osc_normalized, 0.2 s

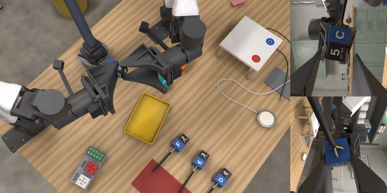R 177 -35 1044, 13 99 -2, -24 5 97, 32. L 197 -15 1043, -14 -99 4, 23 -7 -97, 54. Camera 480 -200 1724, -26 24 -93, 65 76 1

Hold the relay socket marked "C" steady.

[0.000, 0.000, 0.000, 0.000, 0.000, 0.000, 0.42, -0.013, -0.028, 0.016, -0.005, -0.012, -0.005, -0.44]
